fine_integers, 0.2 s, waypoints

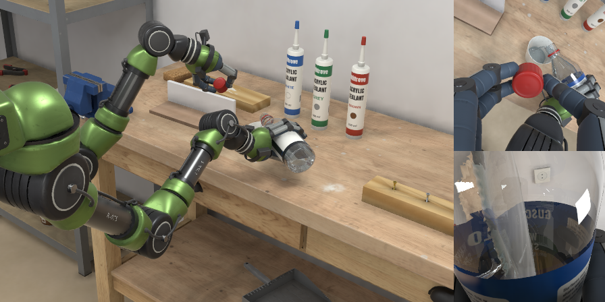R 864 -219 980, 87 -50 0, -2 -4 100, 16, tips 0 -21 142, 12 12 142, -12 12 142. L 754 -43 1117, 66 7 -75, 35 -91 22, 23, tips 0 21 144, 12 -20 146, -12 -20 146. Camera -486 -1090 1772, 68 56 -46, 64 -77 1
86387,-21908,98032,14387,7849,8490,1584,0,-2076,14217,1152,1227,14222,-1151,1208,14225,75442,-4319,111662,27922,6346,10747,2340,0,2053,14449,1152,-1992,14604,-1151,-2002,14608

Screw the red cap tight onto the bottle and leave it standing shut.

86413,-21923,97910,14515,7760,8604,99,0,119,13416,1152,114,13874,-1151,87,13872,75437,-4315,111671,27923,6345,10752,880,0,-1399,12634,1151,1358,12834,-1151,1335,12852
